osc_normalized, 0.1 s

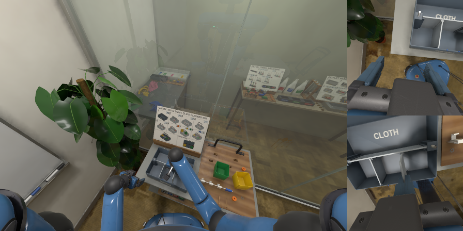R 383 -11 223, 0 0 -100, -35 -94 0, 3. L 346 229 238, 42 -9 -90, -39 -92 -9, 94. Base. Camera 112 0 994, 71 0 -71, 0 -100 0

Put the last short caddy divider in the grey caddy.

[-0.001, 0.000, -0.031, 0.000, 0.000, 0.000, 1.00, 0.000, 0.000, 0.000, 0.000, 0.000, 0.000, -1.00, 0.000, 0.000, 0.000]
